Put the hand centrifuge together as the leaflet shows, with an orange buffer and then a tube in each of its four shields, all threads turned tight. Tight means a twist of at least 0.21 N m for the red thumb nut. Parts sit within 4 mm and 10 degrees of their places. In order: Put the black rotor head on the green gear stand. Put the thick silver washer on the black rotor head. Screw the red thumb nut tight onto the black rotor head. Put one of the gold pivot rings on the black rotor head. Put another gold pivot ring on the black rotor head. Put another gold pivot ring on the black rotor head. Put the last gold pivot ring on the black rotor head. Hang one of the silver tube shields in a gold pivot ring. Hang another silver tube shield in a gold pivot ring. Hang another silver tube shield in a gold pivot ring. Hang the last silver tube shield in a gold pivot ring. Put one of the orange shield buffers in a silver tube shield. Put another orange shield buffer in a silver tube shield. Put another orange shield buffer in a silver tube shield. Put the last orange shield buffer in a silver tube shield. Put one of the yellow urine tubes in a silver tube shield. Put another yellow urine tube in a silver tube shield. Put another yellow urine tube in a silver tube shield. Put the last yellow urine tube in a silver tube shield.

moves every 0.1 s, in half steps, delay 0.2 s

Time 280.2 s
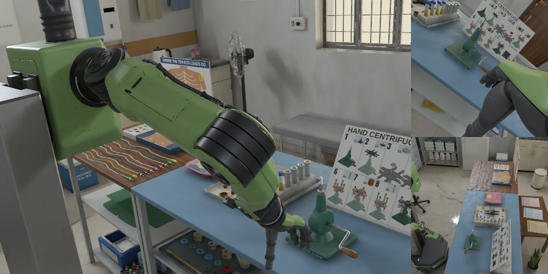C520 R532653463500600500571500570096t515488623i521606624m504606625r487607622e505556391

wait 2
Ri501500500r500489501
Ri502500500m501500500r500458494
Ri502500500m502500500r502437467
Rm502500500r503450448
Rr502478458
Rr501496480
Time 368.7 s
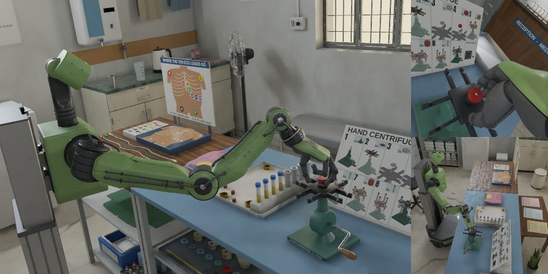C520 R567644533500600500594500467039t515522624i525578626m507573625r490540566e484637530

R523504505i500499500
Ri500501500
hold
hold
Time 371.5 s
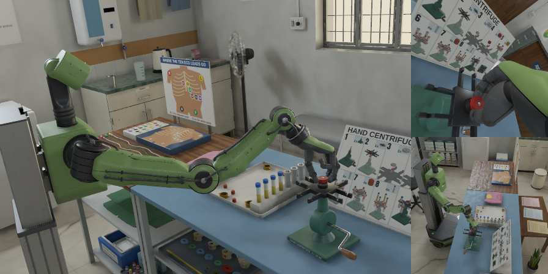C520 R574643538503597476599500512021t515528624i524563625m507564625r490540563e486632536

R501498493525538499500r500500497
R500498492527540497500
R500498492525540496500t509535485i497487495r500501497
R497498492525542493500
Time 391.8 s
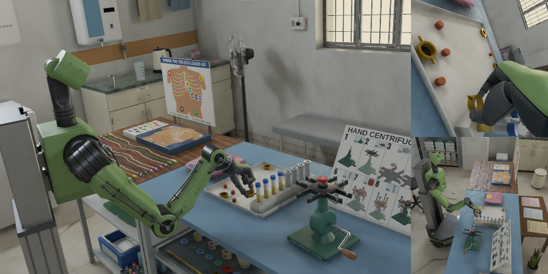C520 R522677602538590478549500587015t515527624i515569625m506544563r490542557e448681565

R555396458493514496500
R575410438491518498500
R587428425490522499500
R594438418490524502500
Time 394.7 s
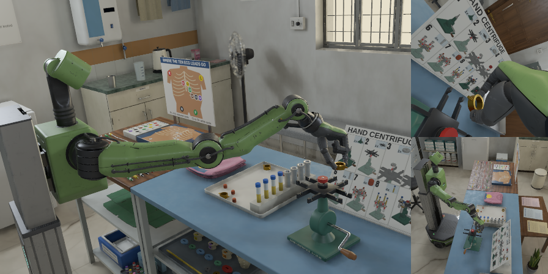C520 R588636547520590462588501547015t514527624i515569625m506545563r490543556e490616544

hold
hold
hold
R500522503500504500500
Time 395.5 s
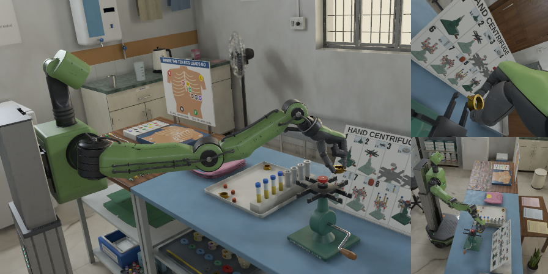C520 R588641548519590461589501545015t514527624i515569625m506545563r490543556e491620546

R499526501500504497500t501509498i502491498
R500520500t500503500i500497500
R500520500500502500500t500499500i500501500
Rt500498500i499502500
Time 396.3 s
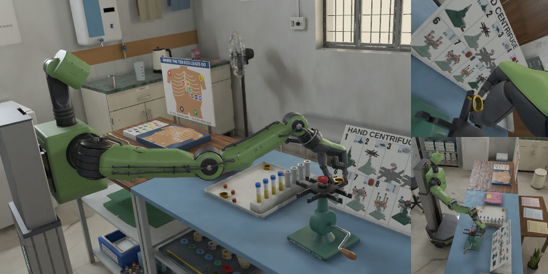C520 R588650548517590461591500541020t514524625i514572625m506545563r490543556e490627546

Rt501498500m500500506r500497506
Rm500500506r500498506
Rm500500506r500499505
R499500501m500499505
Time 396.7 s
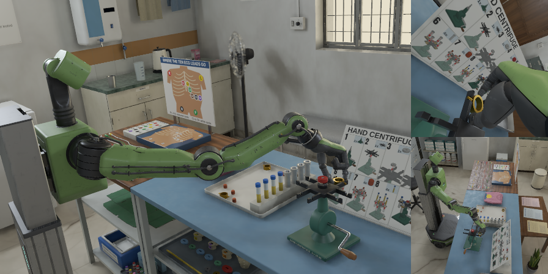C520 R588650548517590461591500541023t515521625i515573625m506545568r490541561e490627546

Rr500500502
hold
hold
R499472501500498500500t500497500i500503500
R499446501500494500500
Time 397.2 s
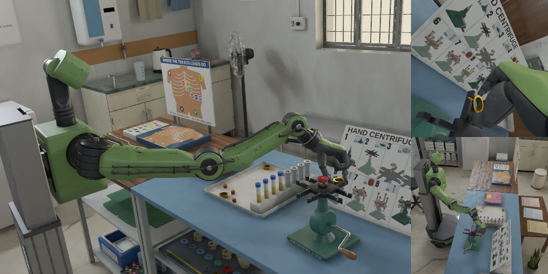C520 R588650548517590461591500541023t515521625i515573625m506544574r490540566e490627546

R500432500500492500500
R499442499500492500500
R499464499
hold
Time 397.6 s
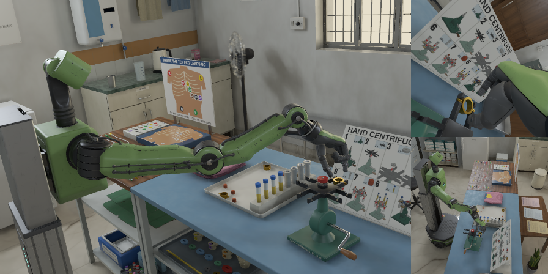C520 R588640548519590462589500545027t515518625i515576625m506544574r490540566e491619546

hold
hold
hold
B500500501
B500500507
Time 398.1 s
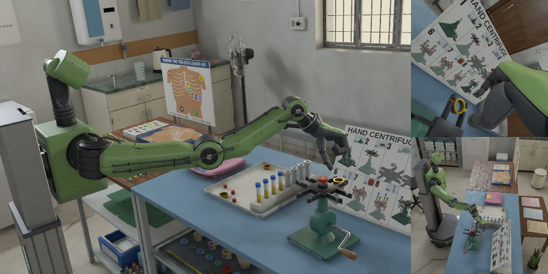C520 R588637548519590462589500546027t515518625i515576625m506544574r490540566e491618546

B500500518
R500498503 B500500531
R499498507 B500500544
B500500555
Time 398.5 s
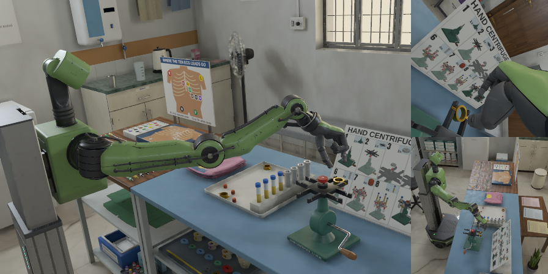C520 R588637555521591463587500549027t515518625i515576625m506544574r490540566e491618549

R499500504 B500500565
R499500504 B500500572
B500500577
B500500581
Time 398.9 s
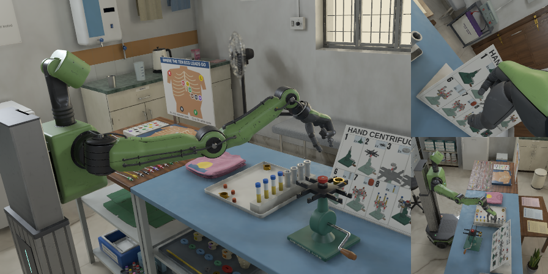C520 R588637591526591467578500563027t515518625i515576625m506544574r490540566e493618567

B500500582
B500500580
B500500576
B500500570
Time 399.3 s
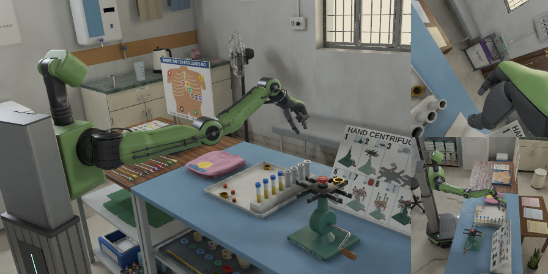C520 R574637647534590475559500580027t515518625i515576625m506544574r490540566e488618602

B500500563
B500500553
R501500499 B500500542
B500500529
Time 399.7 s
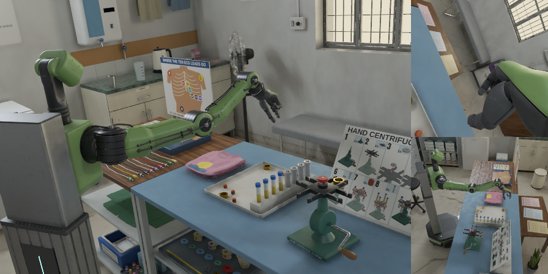C520 R556637683538590481544500590027t515518625i515576625m506544574r490540566e479618624

R503498497 B500500516
R504498496
hold
hold
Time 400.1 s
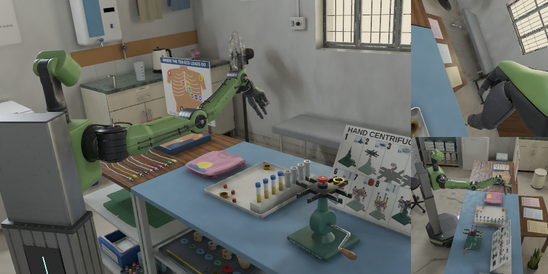C520 R549637694539590483539500592027t515518625i515576625m506544574r490540566e476618630

hold
hold
R509518484500508503500
R519538464502520507500
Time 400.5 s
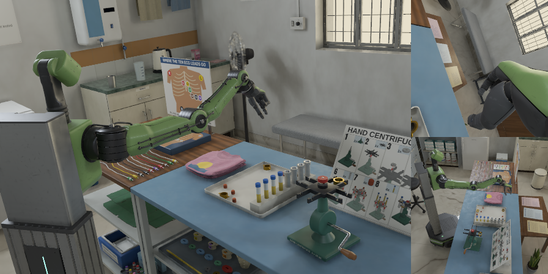C520 R550637693539590483539500592027t515518625i515576625m506544574r490540566e476618630

R534564439502532510500
R542578424502540510500
R544588413502544510500
R541590410502546507500
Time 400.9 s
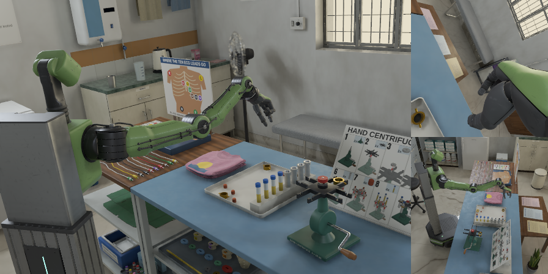C520 R555647684532592478553502585027t515518625i515576625m506544574r490540566e479623627

R538590408503544503500
R537590406503544500500
R534586406501542499500
R530580411503538497500
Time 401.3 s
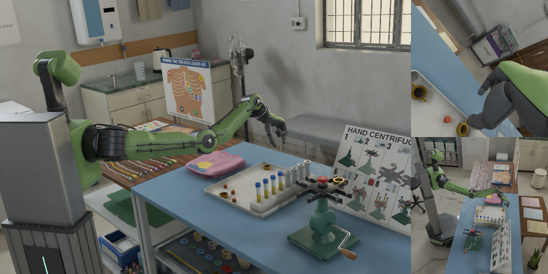C520 R564667663519594471579503561027t515518625i515576625m506544574r490540566e484638613

R523562429501528496500
R515544451500520497500
R506522473500510497500
hold
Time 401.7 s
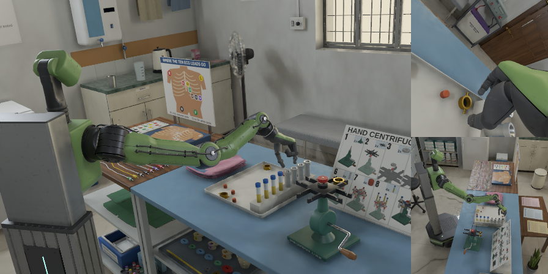C520 R569680649514594469590501544027t515518625i515576625m506544574r490540566e486645606

hold
hold
R500516500
R500532500
R497540500
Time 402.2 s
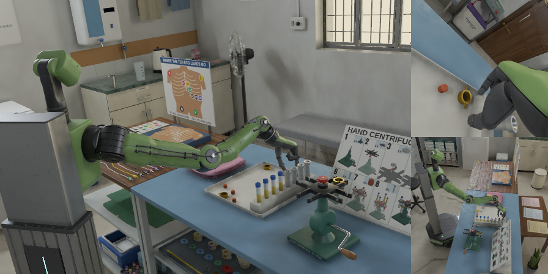C520 R569682647514594469591500541027t515518625i515576625m506544574r490540566e486647603

R499538501
R499534501500498500500
R497526500500500500500
R486516495500506500500
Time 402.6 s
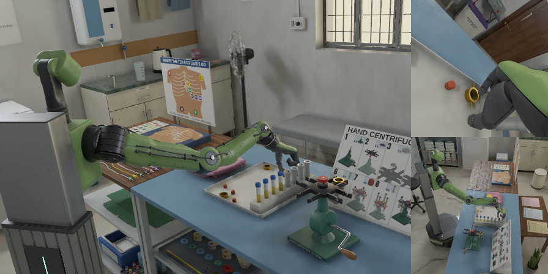C520 R569689647514594469591500541027t515518625i515576625m506544574r490540566e485649603

R474506490500510500500
R465500488500514500500
R461498486500516500500
R460500485500516500500
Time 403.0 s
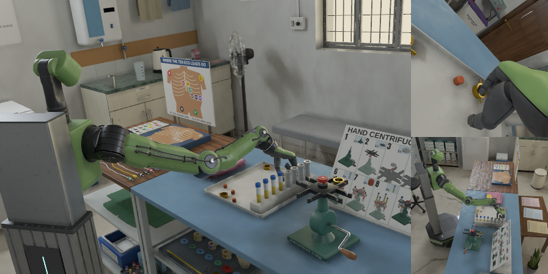C520 R565693646513594468593500537027t515518625i515576625m506544574r490540566e484654600

R460500485499514501500
R461500486499514501500
R461498486500514500500
R462500485500514500500
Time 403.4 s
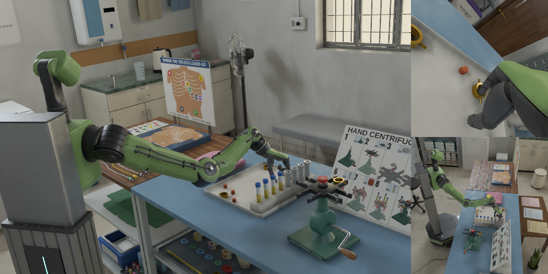C520 R558693643510594467596500528027t515518625i515576625m506544574r490540566e483658595

R462500485499514501500
R464500486499512501500
R467496489500510500500i500499500
R480480492500508500500
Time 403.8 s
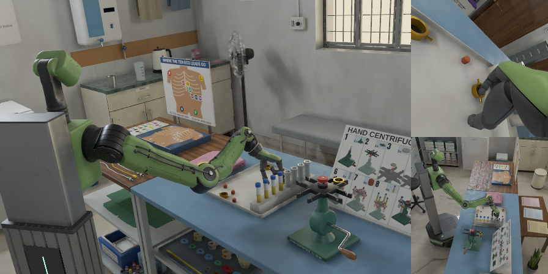C520 R550693640507594467598500519027t515518625i515576625m506544574r490540566e482661591

R491462498499506501500
R499448501
R499446501500502500500
R500464500
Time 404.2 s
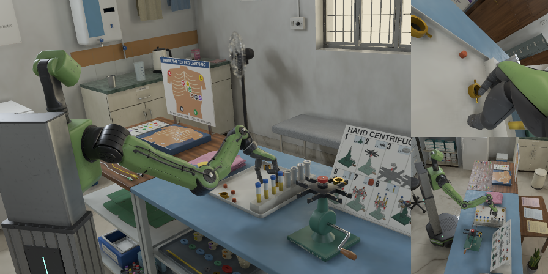C520 R546689639505594466599500513027t515518625i515576625m506544574r490540566e482661590

hold
hold
R500500500
R501500499500502500500
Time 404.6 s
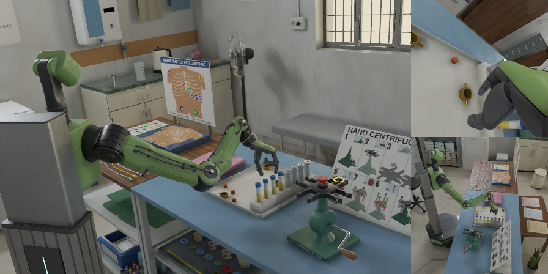C520 R546682639504594466599500512027t515518625i515576625m506544574r490540566e483659591

R506498497506512500500
R511500497514526499500
R518500495524542497500
R522500493529554494500
R525498490532560491500
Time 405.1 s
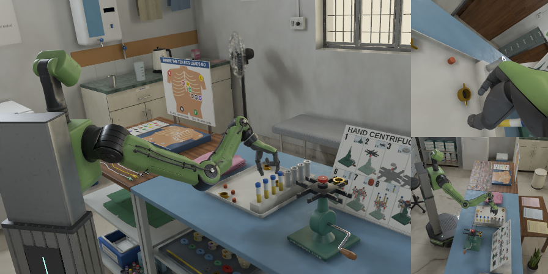C520 R547682638501596472600499500027t515518625i515576625m506544574r490540566e484657592

R524498492532558491500
R520500493525546493500
R513500495515532495500
R506500497508516497500
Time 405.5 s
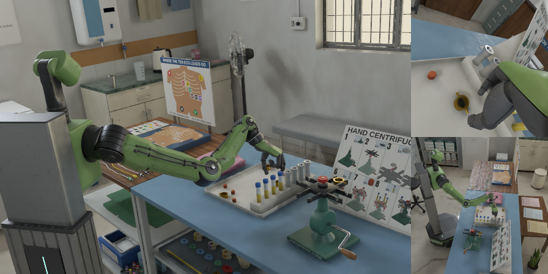C520 R551682638498600492593499464027t515518625i515576625m506544574r490540566e485655594

hold
hold
hold
R505518507500494500500
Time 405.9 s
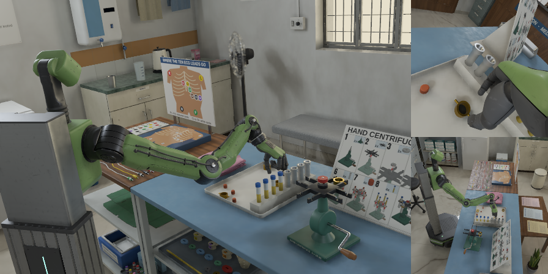C520 R553682638500600500587500451027t515518625i515576625m506544574r490540566e485654594

R509536514500488500500
R506544511
R503538506500496500500t500505500i500496500
R499534501500498500500i500495500
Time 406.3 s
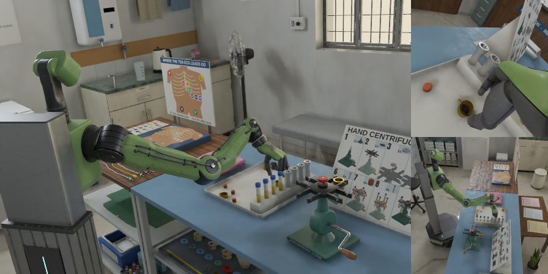C520 R554687639500600500589500455027t515518625i515576625m506544574r490540566e484655595

R499528501t500505500i500495500
R500518500t500505500i500495500
Rt500505500i500495500
Rt500505500i500495500
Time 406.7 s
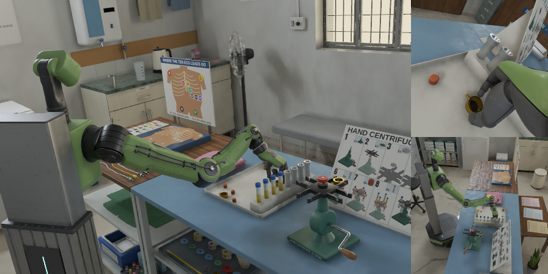C520 R554693640500600500590500456020t515522625i515571625m506544574r490540566e483657595

Rt500503499i500497499
Rt501507498i501493498m500500498r500500499
Rt501511497i502489497m500500497r500500497
R499496501i501489497m500500497
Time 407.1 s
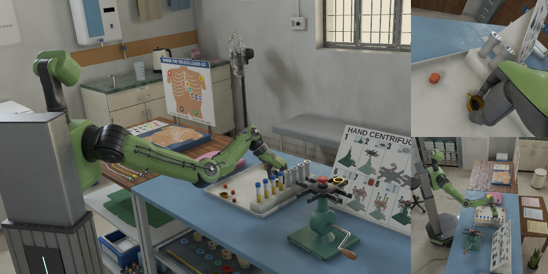C520 R555694640500600500590500456017t515525625i515569626m506544574r490540566e483657595

R499478501t501512497i501489497m500500497r500500497
R499452501m500500497r500500497
R498426509499494501500m500500497
R491406519499486501500m500500497r500500497
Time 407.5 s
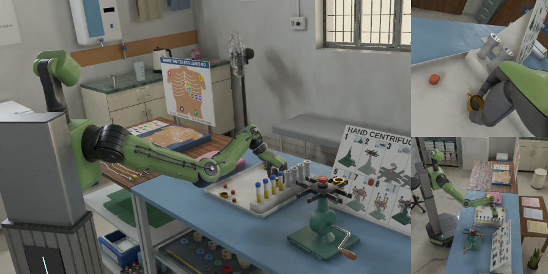C520 R554689640500600500590500456015t515526624i515568625m507544569r490540562e484656595

R483394528499478504500
R478390534499472504500m500500497r500501497
R475386539500468503500
R474388538501466501500t500511498m500500497
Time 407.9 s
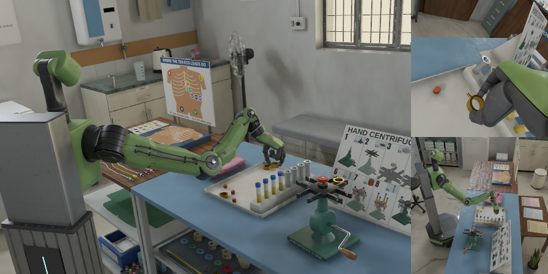C520 R552669645498600499595502469015t515526624i515568625m507544566r490541558e486649599

R473392535501466499500m500501498r500501499
R473400532503468497500
R477420525503474497500
R485446516501482499500r499501499
